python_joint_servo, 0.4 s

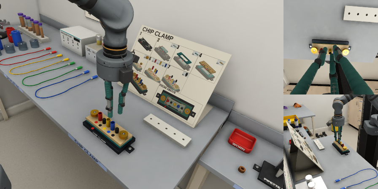R joints -1 84 30 92 -19 68 97, 267 -382 95, 0 0 -100, -32 -95 0, 26. Torso joints 694. Base. Camera -195 -233 502, 72 -39 -57, -40 -91 10
arm.servo_j([-0.020, 1.464, 0.517, 1.614, -0.323, 1.189, 1.691])
arm.gripper.move(0.026)
torso.move(0.694)
base.move(0.000, 0.000, 0.000)

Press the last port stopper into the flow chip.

arm.servo_j([0.031, 1.496, 0.555, 1.603, -0.312, 1.160, 1.713])
